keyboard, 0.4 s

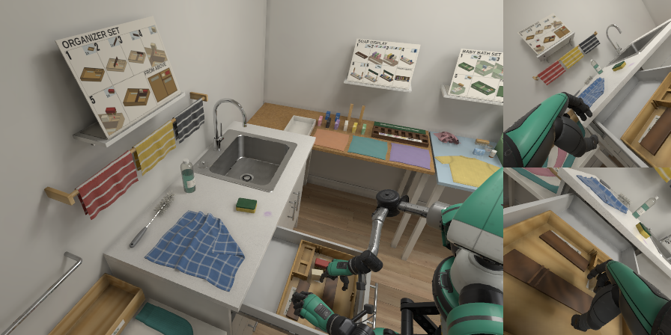R 343 1096 689, 1 100 1, -91 0 40, 51, tips 15 1 124, 15 92 126, 6 44 74, -10 40 66, -21 39 60. L 173 923 494, -33 87 36, 59 49 -64, 35, tips 15 -22 124, 24 -71 126, 6 -72 126, -10 -40 66, -21 -39 59. Base. Camera 1164, 1 59 81, 100 -1 0

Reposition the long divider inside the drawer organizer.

R> a6 f7 s14 x13 thumb 0 7 -11 index 0 -6 -11
